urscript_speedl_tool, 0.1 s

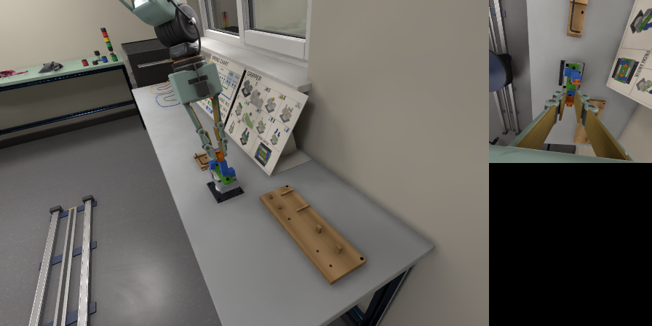R -116 392 623, 17 97 -19, 89 -6 46, 21. Base. Camera 557, -5 58 81, 100 8 0

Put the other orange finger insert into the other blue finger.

speedl(in_tool([0.006, 0.000, 0.025, 0.00, 0.00, 0.00]), a=5)
rq_move(236)
set_base([0.000, 0.000, 0.00])
